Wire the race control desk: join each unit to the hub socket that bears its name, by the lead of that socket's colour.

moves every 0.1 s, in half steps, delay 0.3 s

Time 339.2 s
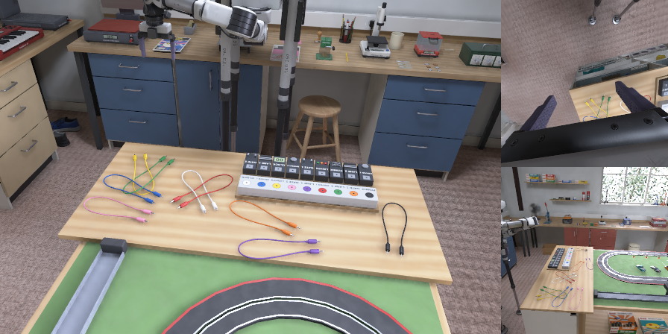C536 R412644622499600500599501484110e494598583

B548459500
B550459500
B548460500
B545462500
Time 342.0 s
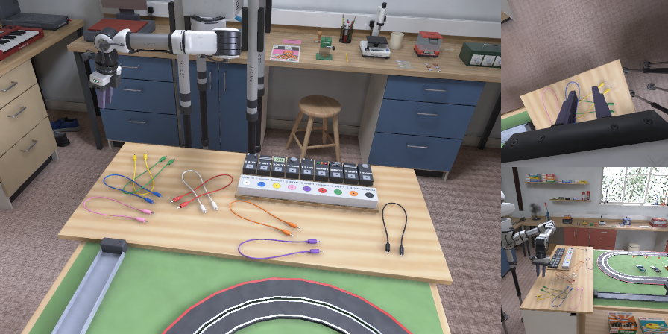C536 R381661547472596503510500599028e489603548

R531546420493406515500e520508505
R531546420490406513500e503496502
R530546422488406511500
R531548423485406509500
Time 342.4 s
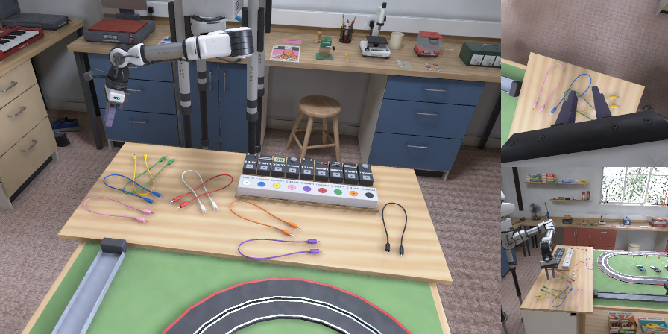C536 R387671532467592480448500585028e496603550

R534550422483406508500
R534550422482406506500
R535550425483406501500
R534552427482404498500
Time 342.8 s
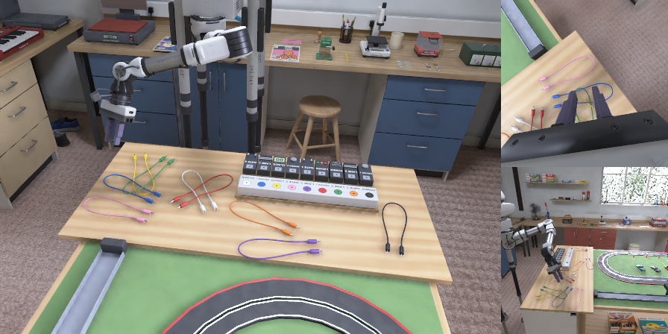C536 R393680516482588455407500537028e491604548

R535552428483404497500
R536556431484406495500
R535558432485406490500e392554485
R533560436486408489500e388562491
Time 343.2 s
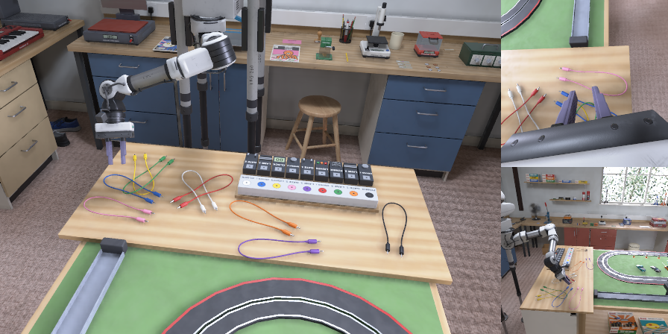C536 R400691501516582444404500473028e476612543

R531558439489410488500
R531560446493420489500
R529560454495432490500
R522552469496456491500
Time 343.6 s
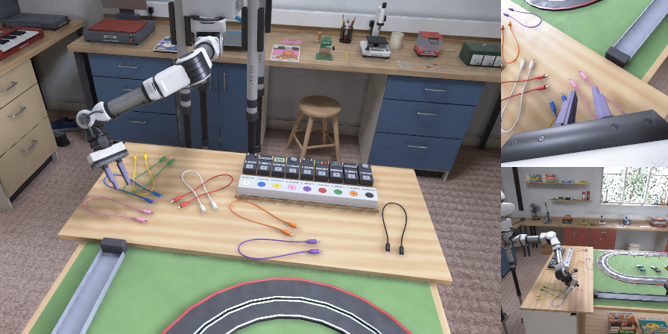C536 R407703487552575459439500421028e455625540

R514544481
R508528491500496500500
hold
hold
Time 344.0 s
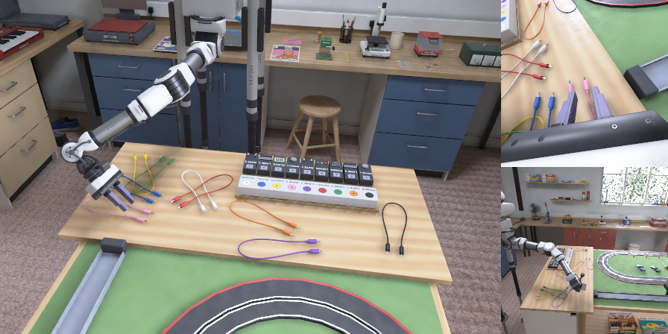C536 R412713480567570477468500405028e440639544

hold
hold
hold
R520514494
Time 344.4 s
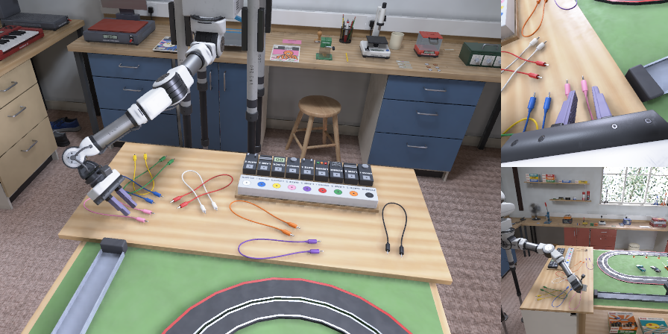C536 R412715479567571477468500405028e440640544

R538526488501502498500
R538532488
R521526492
R508520498
R503518499
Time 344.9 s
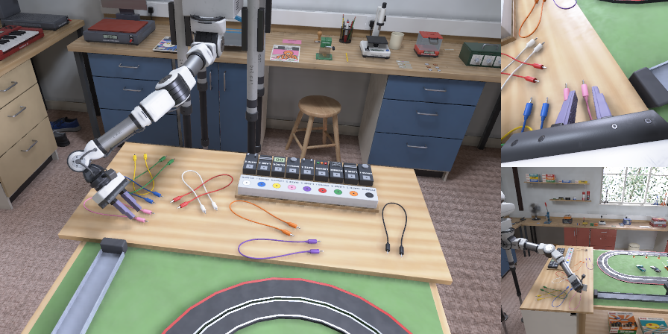C536 R418719477567570477468501405028e443642543

R500516500
R500512500
hold
R500506500
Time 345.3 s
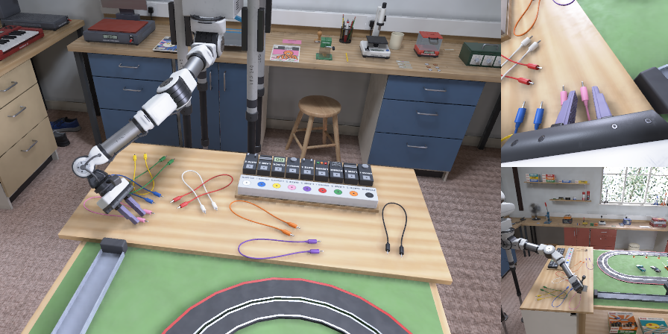C536 R419723477567570477467500405028e443645544

R500506500502500501471
hold
hold
hold
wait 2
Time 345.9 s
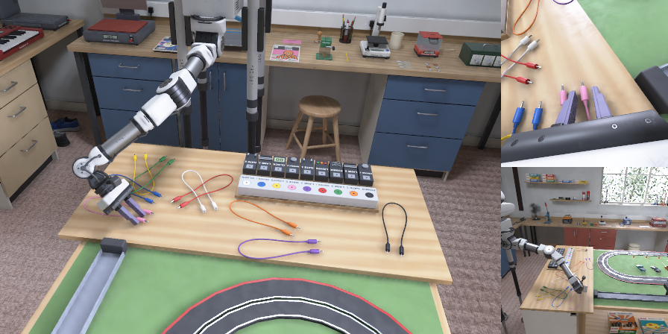C536 R419723477567570477467500405023e442645544

hold
hold
R501494503502502501500
R501480503502506501500
R500456500500510500500
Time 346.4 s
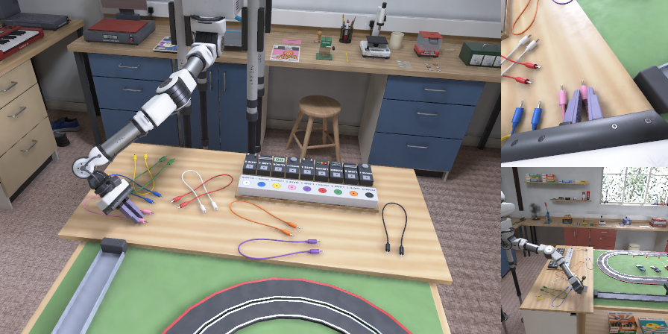C536 R418723477567570477467500406012e442645544

R496440502500514500500
R491430504502516501500
R487430506502516501500
R484422507502518501500
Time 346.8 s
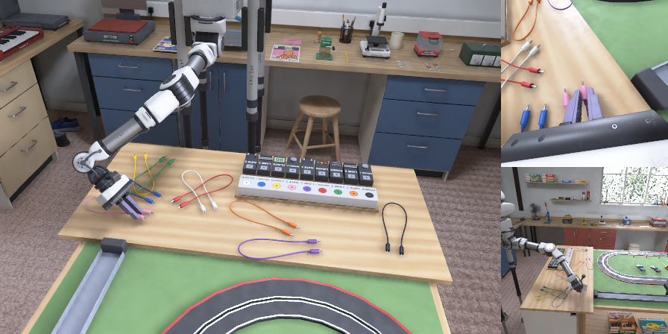C536 R418716477565571473461500408011e448638542

R481408507502522501500
R479388508502526504500
R478374510502528504500
R474368512502530504500
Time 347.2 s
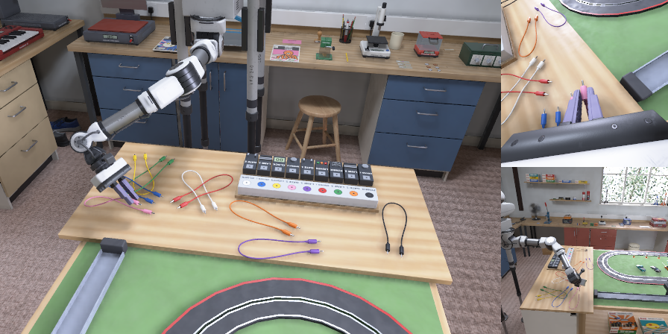C536 R415700478560572465449501414011e454626541

R470368514503530502500
R469368516503530502500
R467368515505528503500
R467368515505528503500
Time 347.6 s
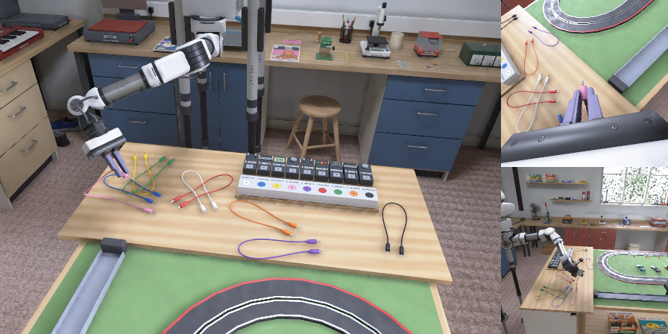C536 R410674481550574454432500426012e461608543

R468368513505528503500e519454519
R471368513505528503500e518464516
R474368512505526503500e515472514
R478366510507526504500e506472513
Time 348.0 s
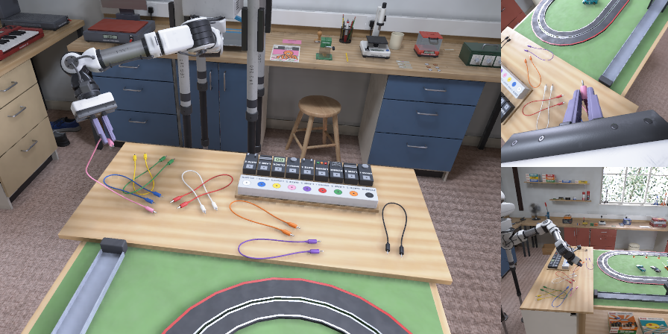C536 R403647484538576448419501442012e465595547

R484370507507528504500e508470517
R505386496508530503500e520470517
R525404487508532503500e534490507
R542422479508532503500e543500503
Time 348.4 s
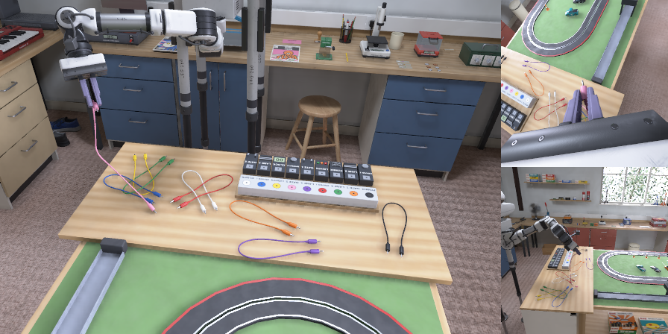C536 R399620486526579445409501458012e467589550

R548434476508530503500
R553436472506530501500
R558438470506532501500
R580454463506534501500
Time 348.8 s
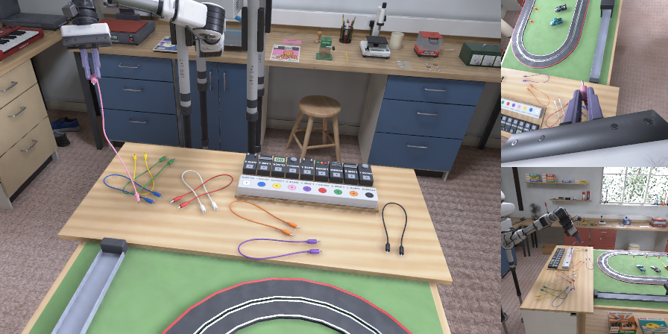C536 R406603483512583445402501479012e475587552

R601474452506536501500
R615494444507536500500
R618502444504534500500
R614506446503532499500
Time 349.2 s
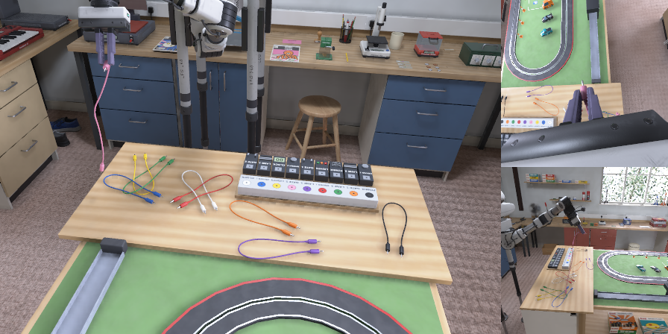C536 R421593476499585447400500502012e485586554

R610506448501530498500
R597506454501526498500
R584504460500522500500
R569504468500520500500
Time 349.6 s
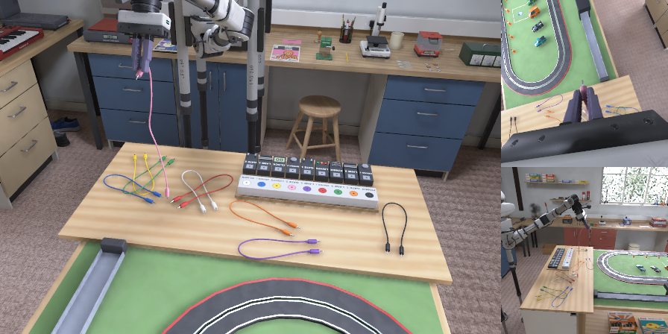C536 R444594464487586451403500525012e496591555

R565504472501518498500
R556502474501516498500
R549502478500514500500
R534502483500510500500
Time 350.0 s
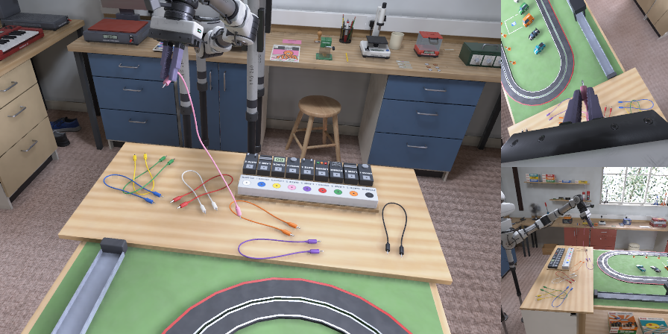C536 R459595457481587454408500539012e498593555

R524502489500506500500
R510500495
hold
hold
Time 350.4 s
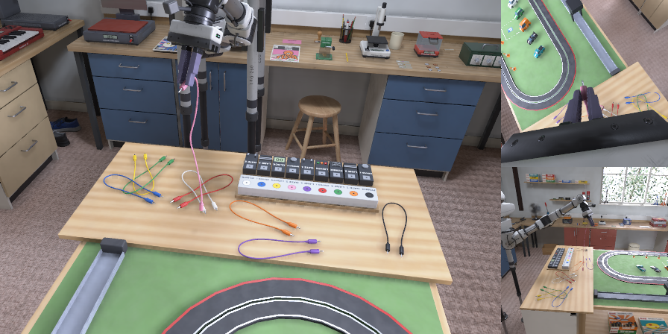C536 R467595453477587456411500546012e495593554

hold
hold
hold
B499501500
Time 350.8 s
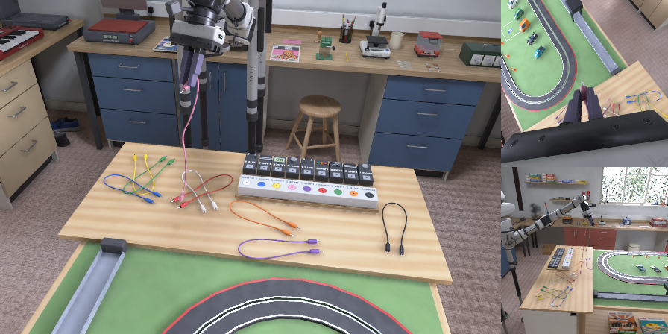C536 R467595453477587456411500546012e495593554

B499504500
B499508500
B499512500
B499516500
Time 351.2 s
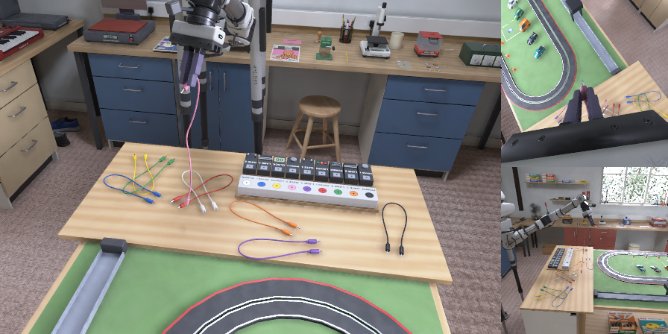C536 R468595453477587456411500546012e496593554

B499519500
B498523500
B498527500
B497531500
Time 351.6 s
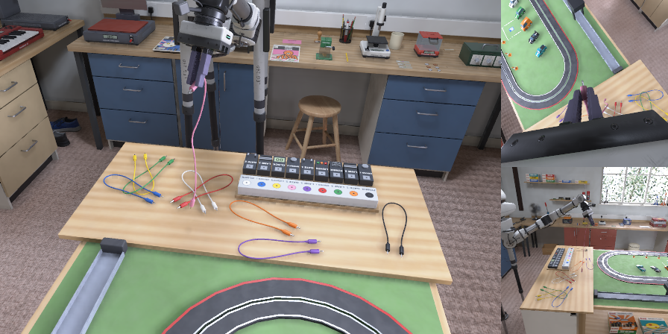C536 R473595453477587456411500546012e502593554

B497534500
B497536500
B497539500
B497541500
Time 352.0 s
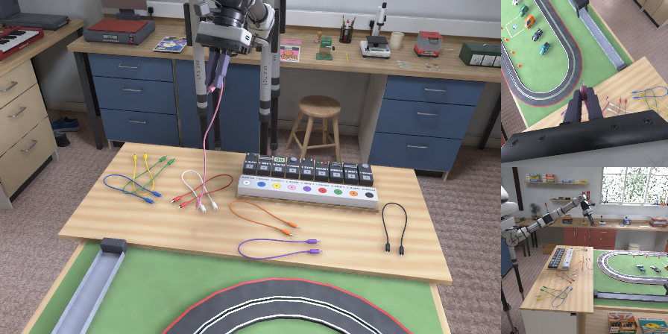C536 R486595452477587456411500546012e514593553

B496543499
B496545499
B496546500
B496547500
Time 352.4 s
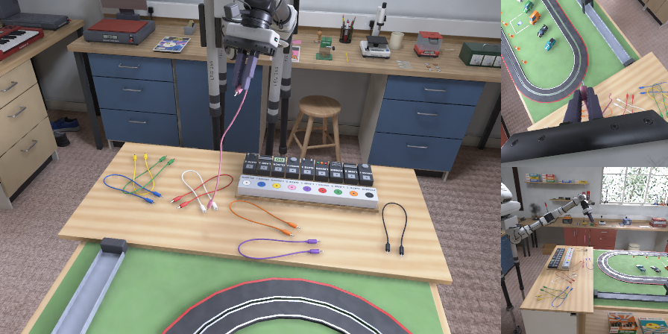C536 R502595451477587456411500546012e530593552

B496548500
B496549500
B496548500
B496548500
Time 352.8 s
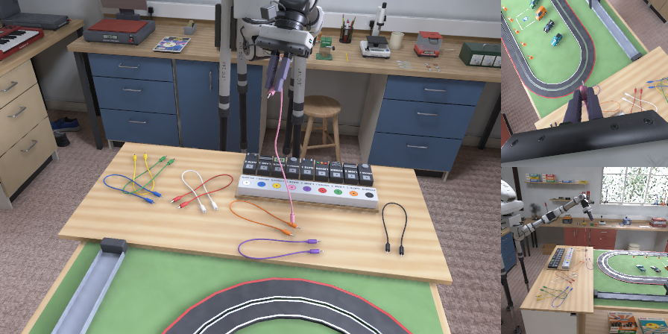C536 R520595449477587456411500546012e549593550

B496547500
B496546500
B496544500
B497542500
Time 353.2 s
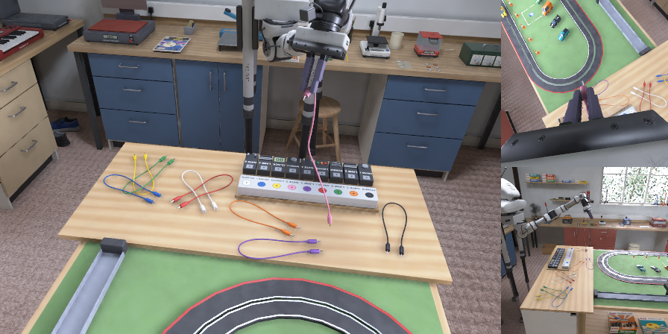C536 R540595448477587456411500546012e568593549

B497540500
B497538499
B497535499
B497532500
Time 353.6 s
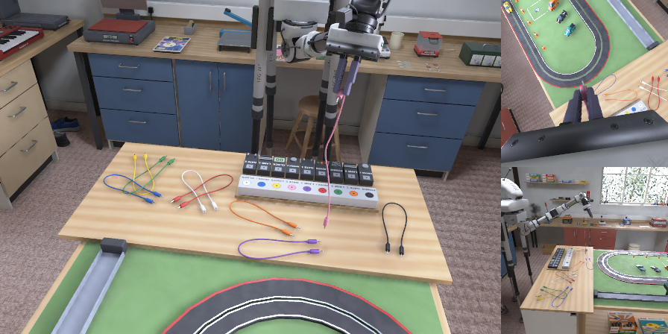C536 R557595446477587456411500546012e585593547

B498529500
B498526500
B498522500
B498518500
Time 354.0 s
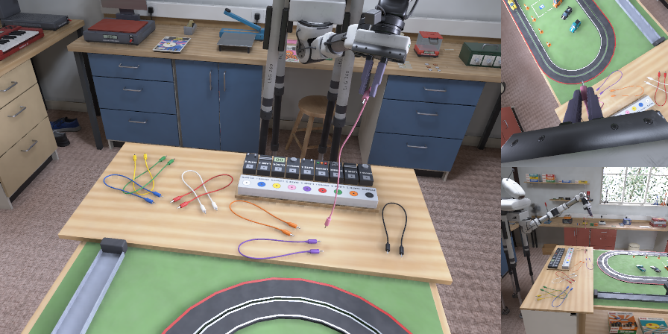C536 R570595445477587456411500546012e598593546

B499514500
B499510500
B500506500
hold
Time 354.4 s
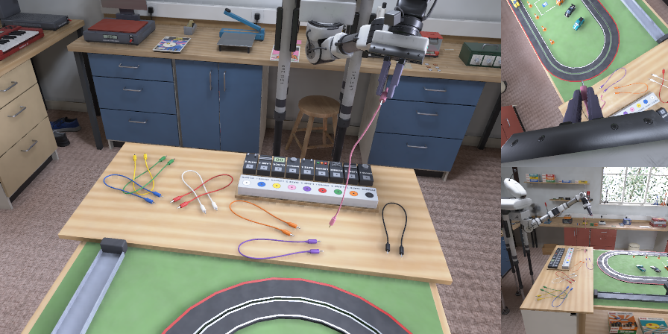C536 R578595445477587456411500546012e606593545

hold
hold
hold
hold
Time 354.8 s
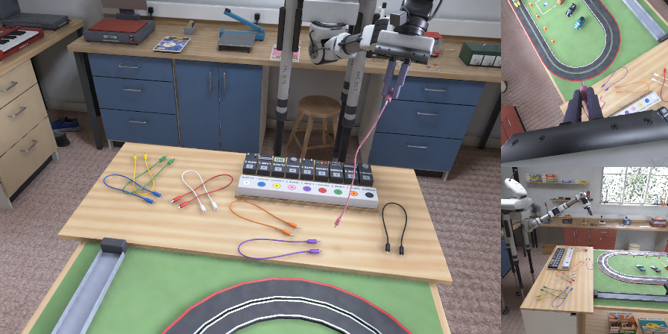C536 R579595444477587456411500546012e608593545

hold
hold
hold
hold
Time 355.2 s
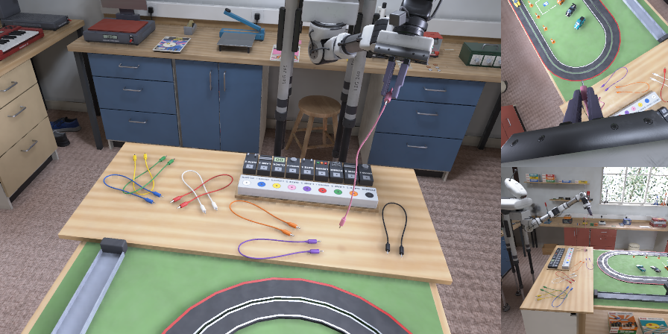C536 R579595444477587456411500546012e608593545

hold
hold
hold
hold
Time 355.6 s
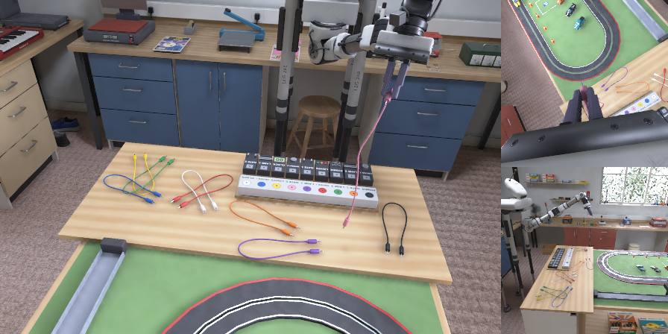C536 R579595444477587456411500546012e608593545

hold
hold
hold
hold
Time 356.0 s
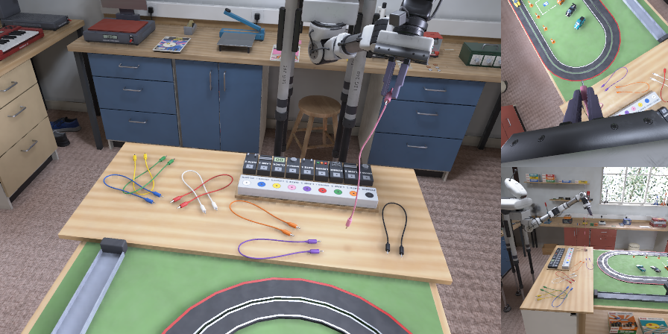C536 R579595444477587456411500546012e608593545

hold
hold
hold
hold
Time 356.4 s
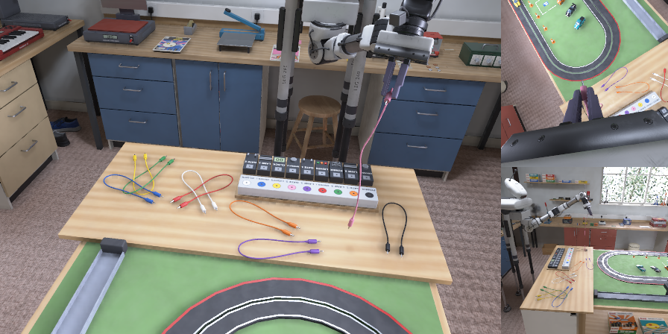C536 R579595444477587456411500546012e608593545

hold
hold
hold
hold
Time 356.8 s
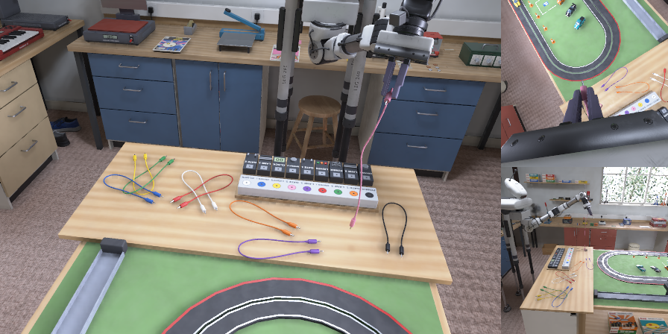C536 R579595444477587456411500546012e608593545

hold
R499524502
R497550505
R493588512503500499500
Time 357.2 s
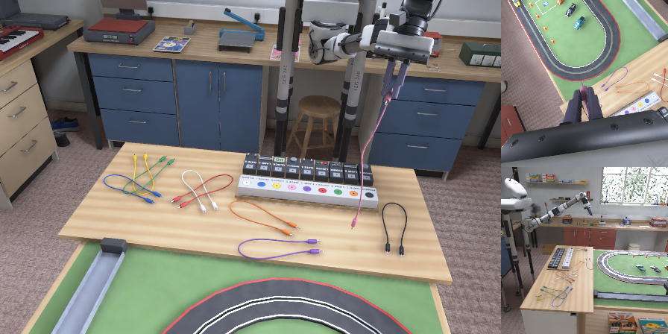C536 R579595444477587456411500546012e608593545

R485608524506500499500
R468608551512500496500
R453588579520500491500
R439568601527500486500
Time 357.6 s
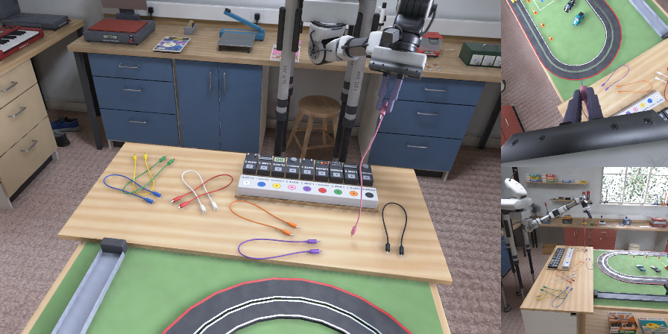C536 R578610447478587457411500546012e619603546

R435558608532500482500
R434556610538502481500
R435558608543502480500e471480489
R437566605546500479500e461480483
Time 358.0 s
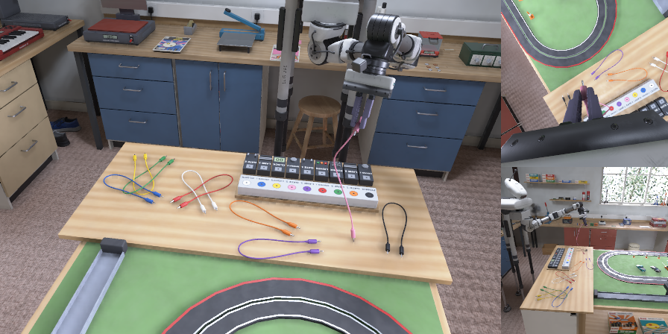C536 R567626465486595471411500546012e625607548

R440572600547500477500e454472483
R446586591545500476500e451490477
R452594581545500476500e445492475
R457604572544500478500e444514470
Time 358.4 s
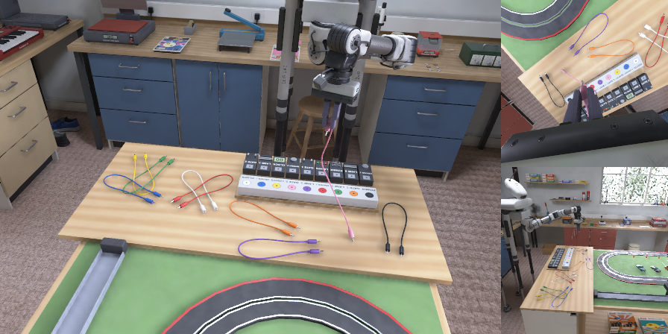C536 R555640486500600500411500546012e618604546

R463606564543500480500e439518469
R469612558543500480500e434532466
R472614549543500477500e422536466
R482620533545500476500e405540467
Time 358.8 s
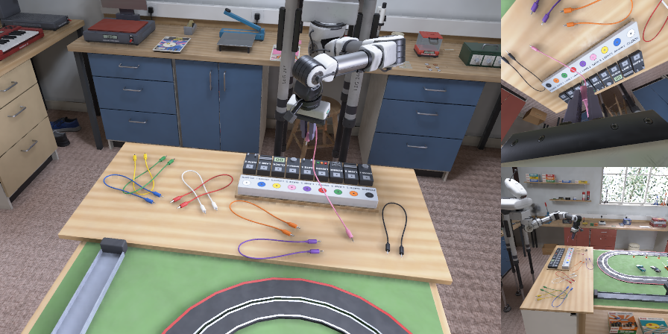C536 R546660501516594531411500546012e607605540

R490620520543500477500e397552469
R497614508531500484500e420568476
R501604503518500490500
R503578499
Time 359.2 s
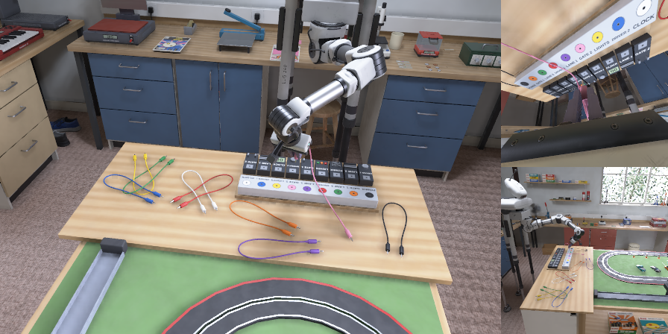C536 R542684508530576557411500546012e589614533

R500552500
R498526499
hold
hold
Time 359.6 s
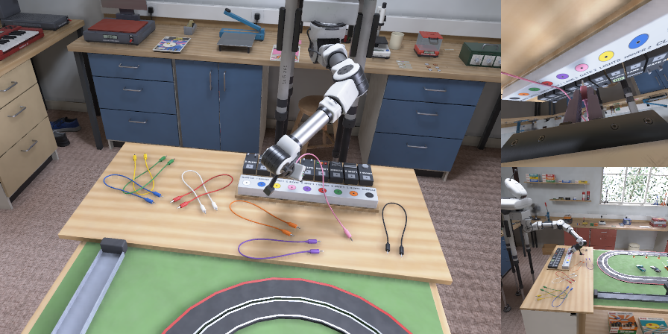C536 R542701509533570564411500546012e582626531

hold
hold
hold
hold
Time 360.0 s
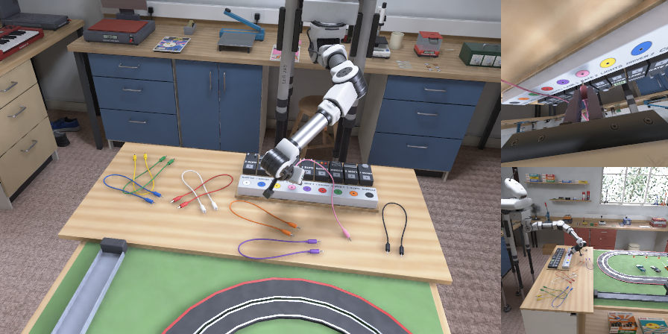C536 R542702509533570563411500546012e582627531

hold
hold
R499506502
R496512502
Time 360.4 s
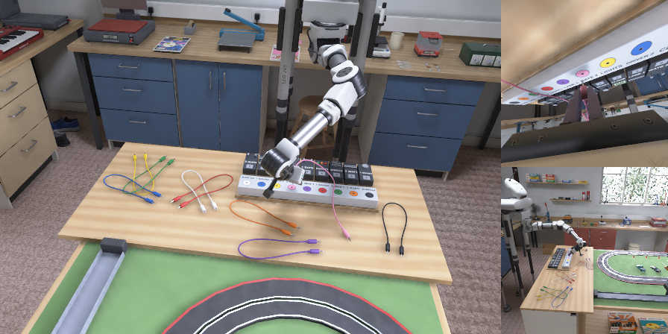C536 R542702509533570563411500546012e582626531

R496516502
R499514502
R500512500
R500512500
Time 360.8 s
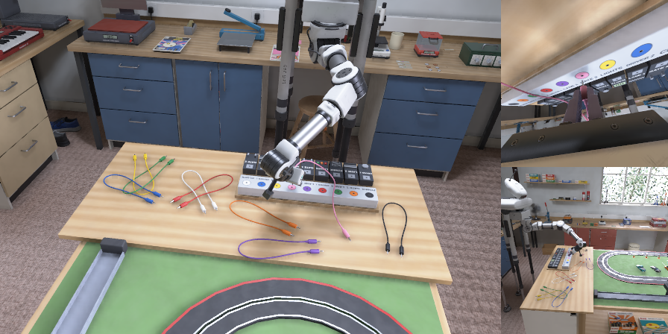C536 R541704509533570563411500546012e581628531

R500512500
R500512500
R500508500
hold
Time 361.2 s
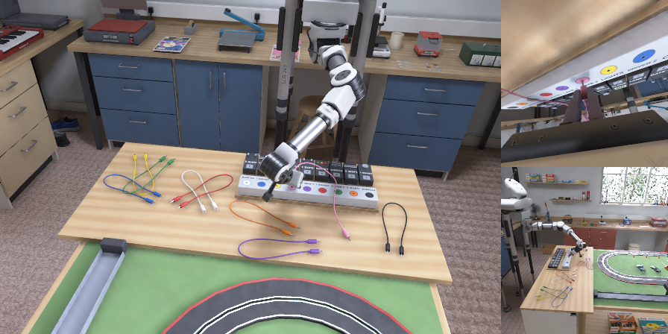C536 R541706509533570563411500546012e581629531

hold
R500514500
R500524500
R500528500
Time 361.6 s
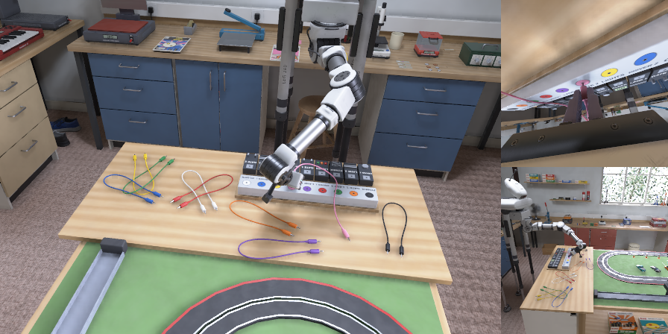C536 R541707509533570563411500546012e581630531

R500526500
R500522500
hold
R500512500
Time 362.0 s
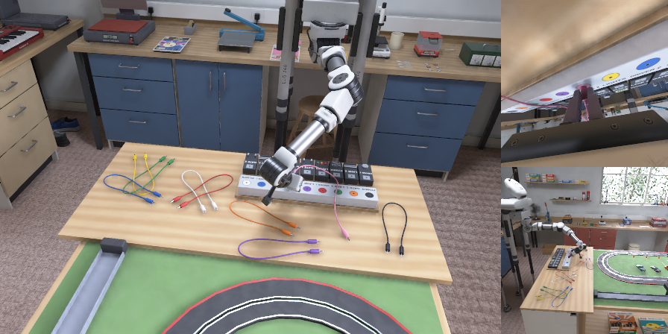C536 R541709509533569564411500546012e579632531

R500502500
R500498500
R500496500499500502500
hold
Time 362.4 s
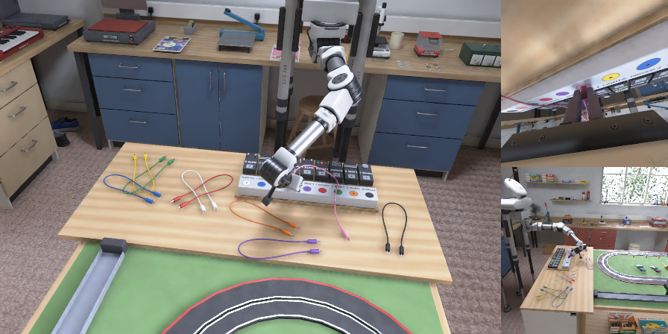C536 R541709509533569564411500546011e580632531

hold
R500496500500500500516
hold
hold
hold
